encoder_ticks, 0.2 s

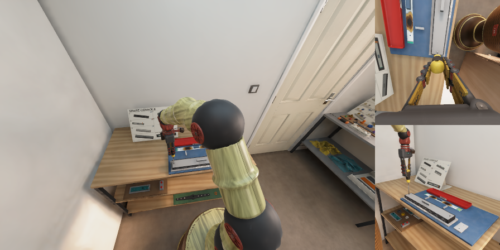R joints -8 6 27 95 0 52 -77, 561 70 220, -1 -1 -100, -100 10 1, 30. Torso joints 252. Camera 54 161 900, 69 -28 -67, -38 -93 0
1962,2120,2350,3129,2044,2644,1177,30,252

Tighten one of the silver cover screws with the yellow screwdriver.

1967,2123,2352,3128,2052,2639,1483,0,252
